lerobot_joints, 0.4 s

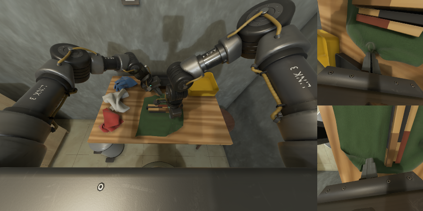R joints 104 5 -124 114 -54 1 92, 427 -72 60, 0 0 -100, 97 23 0, 0. L joints 89 9 -117 67 -35 23 -22, 618 -6 45, -1 -53 -85, 1 85 -53, 2. Torso joints 717. Base. Head 0 55. Camera 122 0 602, 57 0 -82, 0 -100 0
{"right_j1.pos": 104.5, "right_j2.pos": 4.7, "right_j3.pos": -124.0, "right_j4.pos": 113.7, "right_j5.pos": -54.2, "right_j6.pos": 0.8, "right_j7.pos": 91.8, "right_grip.pos": 0, "left_j1.pos": 89.0, "left_j2.pos": 9.1, "left_j3.pos": -116.6, "left_j4.pos": 67.4, "left_j5.pos": -34.7, "left_j6.pos": 23.4, "left_j7.pos": -21.8, "left_grip.pos": 2, "t1.pos": 716.7, "forward.pos": 0.0, "left.pos": 0.0, "turn_left.pos": 0.0, "pan.pos": 0.0, "tilt.pos": 55.1}

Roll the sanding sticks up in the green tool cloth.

{"right_j1.pos": 100.6, "right_j2.pos": 6.1, "right_j3.pos": -126.6, "right_j4.pos": 118.0, "right_j5.pos": -53.3, "right_j6.pos": -6.1, "right_j7.pos": 87.3, "right_grip.pos": 0, "left_j1.pos": 88.9, "left_j2.pos": 9.1, "left_j3.pos": -116.6, "left_j4.pos": 67.3, "left_j5.pos": -34.6, "left_j6.pos": 23.5, "left_j7.pos": -21.8, "left_grip.pos": 3, "t1.pos": 716.7, "forward.pos": 0.0, "left.pos": 0.0, "turn_left.pos": 0.0, "pan.pos": 0.1, "tilt.pos": 55.0}
